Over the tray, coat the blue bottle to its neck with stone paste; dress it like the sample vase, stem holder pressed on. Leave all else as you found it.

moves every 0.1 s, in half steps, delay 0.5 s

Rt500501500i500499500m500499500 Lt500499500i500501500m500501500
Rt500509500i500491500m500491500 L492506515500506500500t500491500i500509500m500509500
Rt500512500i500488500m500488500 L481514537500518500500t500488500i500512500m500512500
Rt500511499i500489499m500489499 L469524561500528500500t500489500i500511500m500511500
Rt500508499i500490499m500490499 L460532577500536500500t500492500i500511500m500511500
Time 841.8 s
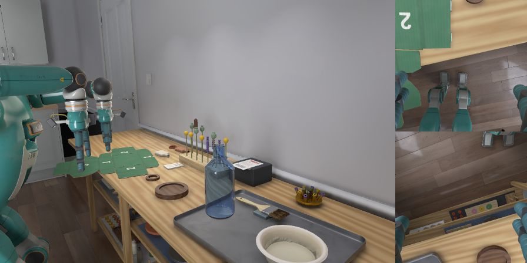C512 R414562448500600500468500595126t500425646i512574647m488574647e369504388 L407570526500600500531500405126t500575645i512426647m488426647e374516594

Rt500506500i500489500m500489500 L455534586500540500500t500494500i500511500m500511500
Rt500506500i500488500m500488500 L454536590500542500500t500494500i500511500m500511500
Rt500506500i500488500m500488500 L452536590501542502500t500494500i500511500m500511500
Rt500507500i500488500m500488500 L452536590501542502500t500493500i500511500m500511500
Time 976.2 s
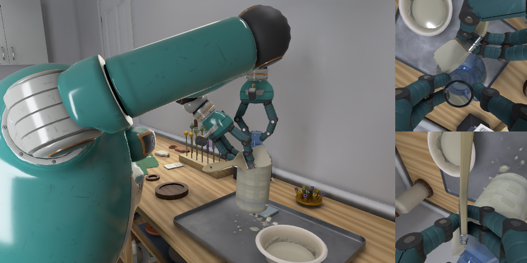C512 R532556421565575490450553569001t500492645i512511646m488510646e526487365 L540543434500600500404500529026t500521645i512479646m488477646e498498495

R494502507502510500500e490490518 L498498500498392500500
R494500507502510500500e487486520 L500496500498390500500
R494500507500510500500e487488520 L499494498500392500500
R495502505500512500500e492498519 L499496496500392502500
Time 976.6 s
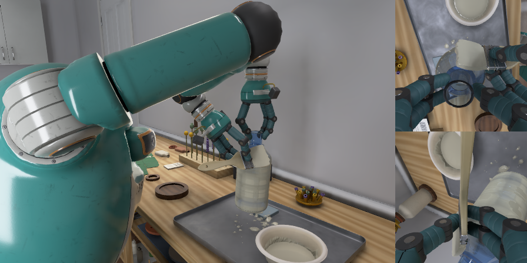C512 R531556422564575484456553572001t500492645i512511646m488510646e524485369 L540543434500600500412501452026t500521645i512479646m488477646e497495495

R494498507500510500500 L499494496498392500500
R494502507500510502500e492498517 L500498498498390500500
R496500507500510500500e488490518 L500494500498392500500
R496500507500510500500e486488517 L500496500498392500500
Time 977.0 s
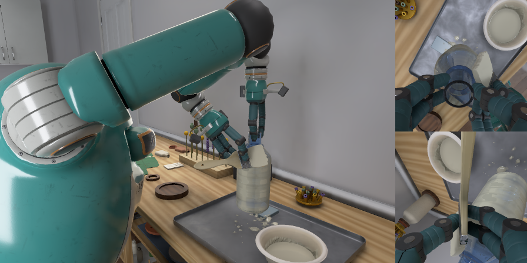C512 R529556423562575480461552576001t500492645i512511646m488510646e522483372 L540543434501600500474501403026t500521645i512479646m488477646e497492495

R494500507500510500500e486488517 L499496498500392500500
R494500507500510500500e488492516 L499496498500392500500t500470485i500524490m500526491
R497502505500510500500 L500498498498392500500
R497498505500510500500 L500494500498392500500
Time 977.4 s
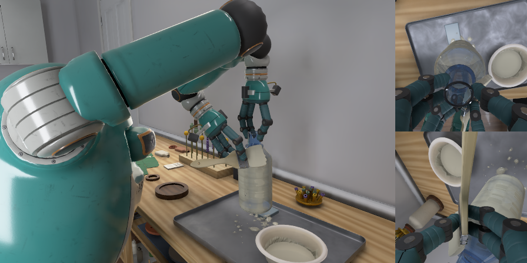C512 R528556424560575474468553579001t500492645i512511646m488510646e520482376 L540543434500600501551500414026t500521645i512479646m488477646e496490495

R496500507500510500500 L500496500500390502500
R496502507500510500500 L498498500500390502500
R497500505500510500500t500530480i500476488 L499496498500392500500
R497500505500510500500 L499496498500392500500e491476496
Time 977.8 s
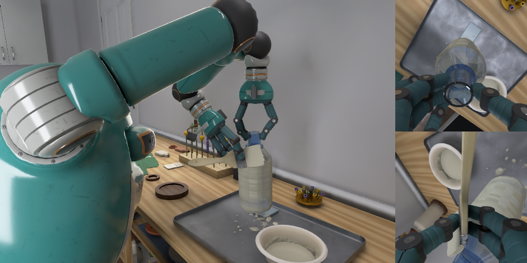C512 R527556425558575469475553581001t500492645i512511646m488510646e517480380 L540543434500600501597500477026t500520645i512479646m488477647e495486494

R496500507500510500500e488494516 L500494498500392500500
R496502507500510502500e484488517 L500494498498392501500
R498500508500510500500e484490515 L498494500498392501500
R496500507500510500500e488498516 L498496500500392500500
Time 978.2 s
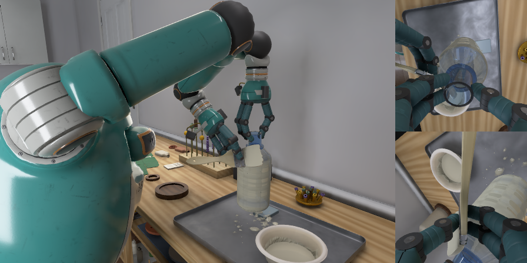C512 R527556426556575465481553583001t500492645i512511646m488510646e516481383 L540543434500600500584500554026t500520645i512479646m488477647e494483494

R496500507500510500500 L499496498500398500500
L499498498500436502500
L500494500m500526489
L500496500498496500500
